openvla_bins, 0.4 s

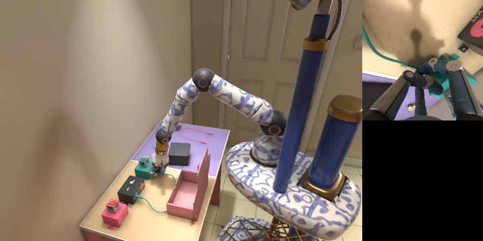R -121 276 1237, -16 81 56, -94 -29 16, 15, tips 0 29 102, 8 -3 129, -8 -4 129. Base. Camera 892, -4 -86 -51

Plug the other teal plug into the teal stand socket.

122 128 130 136 118 152 2 128 128 128 128 128 128 128 128 128 128 128 128
